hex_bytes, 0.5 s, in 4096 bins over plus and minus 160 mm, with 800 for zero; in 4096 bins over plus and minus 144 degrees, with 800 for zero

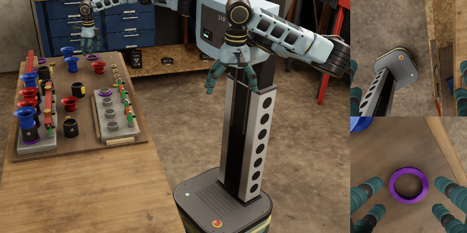R -424 794 1856, 0 100 0, 31 0 95, 57, tips 19 -37 131, 19 37 131, -19 37 131, -19 -37 131. L 165 531 990, 0 100 0, -100 0 -9, 112, tips 19 66 131, 19 -66 131, -19 -66 131, -19 66 131. Base. Camera 1702, 0 54 84, 100 -1 0

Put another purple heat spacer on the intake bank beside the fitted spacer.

8098009008008008009568008438008007BC8008007BE802800841803800800800800800800000800800800800800800800800800800800800800800800
